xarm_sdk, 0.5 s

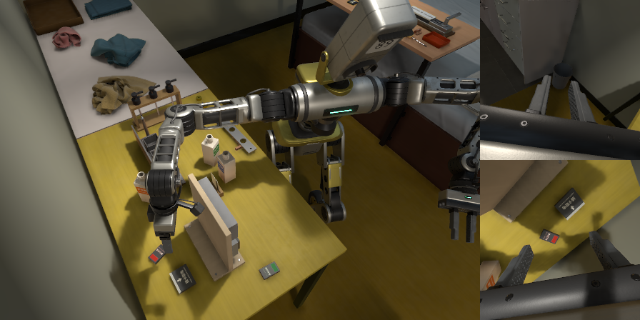R 392 -583 197, 14 -8 -99, 98 -11 15, 86. L 548 204 199, 85 -37 -37, -40 -92 0, 28. Base. Camera 786 -458 995, -61 11 -79, 18 98 0
right.set_servo_cartesian([392.4, -582.9, 196.9, 171.3, 3.7, 82.8])
right.set_gripper_position(664)
left.set_servo_cartesian([547.8, 204.3, 199.4, -179.5, -68.1, -24.2])
left.set_gripper_position(215)
base.move(0.0, 0.0, 0.0)

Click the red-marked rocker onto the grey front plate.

right.set_servo_cartesian([372.9, -624.9, 143.4, 174.4, -3.6, 63.7])
left.set_servo_cartesian([547.9, 204.6, 199.4, -179.5, -68.1, -24.2])
